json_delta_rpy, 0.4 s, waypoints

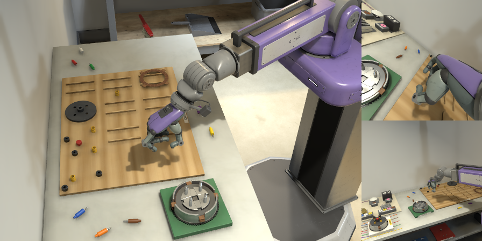R 670 133 978, 4 14 -99, 99 -12 2, 18, tips 17 22 105, 17 74 105, 7 36 87, -9 31 78, -18 32 70. Base. Camera 997 916 1847, -32 -67 -67, -90 43 0

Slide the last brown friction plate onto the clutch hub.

{"arm": {"position": {"x": -25.5, "y": -148.7, "z": -0.4}, "rotation": {"roll": 1.2, "pitch": 0.3, "yaw": 11.1}, "grip": 0.19, "thumb": {"thumb_x": -0.3, "thumb_y": -0.1, "thumb_z": 0.8}, "index": {"index_x": -0.1, "index_y": 0.0, "index_z": 0.0}, "middle": {"middle_x": 0.0, "middle_y": 0.1, "middle_z": 0.2}, "ring": {"ring_x": 0.0, "ring_y": -0.3, "ring_z": 0.1}, "little": {"little_x": 0.7, "little_y": -0.1, "little_z": -0.5}}, "base": {"forward": 0.0, "left": -0.1, "turn_left": 0.0}}
